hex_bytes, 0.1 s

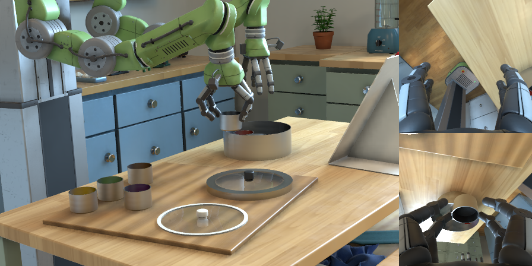R 56 321 1608, 8 96 27, -95 -1 32, 60, tips 18 -38 139, 18 38 139, -18 32 148, -18 -34 148. L 160 318 2018, 0 100 0, 27 0 -96, 126, tips 18 74 147, 18 -74 147, -18 -74 147, -18 74 147. Base. Camera 446, -1 22 98, 100 5 0

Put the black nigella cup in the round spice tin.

6DC7B784181280A839858800800800800800800800800800800800800800800800800800800000800800800800800800800800800800800800800800800
